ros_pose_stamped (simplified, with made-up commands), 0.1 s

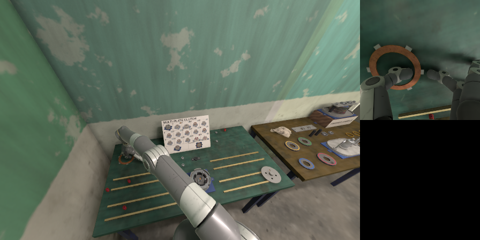R 599 546 4, 0 0 -100, -10 -99 0, 32, tips 0 -29 158, 30 123 159, 0 26 160, -30 123 158. Base. Camera 26 159 864, 78 2 -63, 3 -100 0
pose: {position: {x: 0.5991, y: 0.5462, z: 0.0035}, orientation: {x: 0.999, y: -0.051, z: -0.001, w: 0.000}}
gripper: {position: 0.0315}
thumb: {thumb_x: 0.0000, thumb_y: -0.0288, thumb_z: 0.1578}
index: {index_x: 0.0303, index_y: 0.1230, index_z: 0.1586}
middle: {middle_x: 0.0000, middle_y: 0.0260, middle_z: 0.1597}
ring: {ring_x: -0.0303, ring_y: 0.1231, ring_z: 0.1585}
base: {forward: 0.0000, left: 0.0000, turn_left: 0.000}

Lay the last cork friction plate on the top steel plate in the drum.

pose: {position: {x: 0.5988, y: 0.5459, z: 0.0030}, orientation: {x: 0.999, y: -0.051, z: -0.001, w: 0.001}}
gripper: {position: 0.0303}
thumb: {thumb_x: 0.0000, thumb_y: -0.0268, thumb_z: 0.1579}
index: {index_x: 0.0303, index_y: 0.1256, index_z: 0.1560}
middle: {middle_x: 0.0000, middle_y: 0.0242, middle_z: 0.1598}
ring: {ring_x: -0.0303, ring_y: 0.1257, ring_z: 0.1559}
